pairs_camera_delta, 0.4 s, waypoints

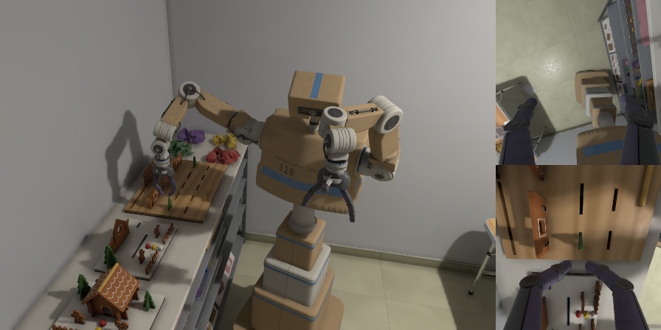R -362 122 1676, -2 86 50, 98 11 -15, 20, tips 0 -18 146, 0 18 146. L 240 135 1137, -3 86 52, -88 -26 39, 126, tips 0 75 146, 0 -74 147. Base. Camera 1094, 3 -86 -51

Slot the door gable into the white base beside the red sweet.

R: position x=-38 y=-96 z=+113 rotation rx=+0.8 ry=-0.5 rz=+0.0 thumb thumb_x=+0 thumb_y=+0 thumb_z=+0 index index_x=+0 index_y=+0 index_z=+0 | L: position x=+0 y=+0 z=+0 rotation rx=-0.1 ry=+0.0 rz=+0.0 | base forward=+0 left=+0 turn_left=+0.0
